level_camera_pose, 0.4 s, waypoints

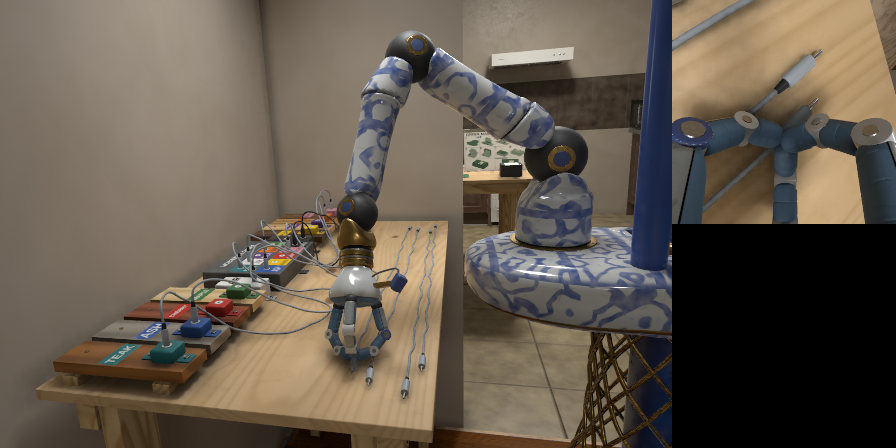R 5 387 685, -9 84 -53, -94 -25 -23, 1, tips 0 -10 133, 6 3 130, -8 6 133. Base. Camera 395, -1 23 97, 100 6 0
R501597421491584447406475477001t500500500i500500500m500500500 B500500500

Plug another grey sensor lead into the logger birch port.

R500585422491584446406475477000t500504497i499499500m505496496
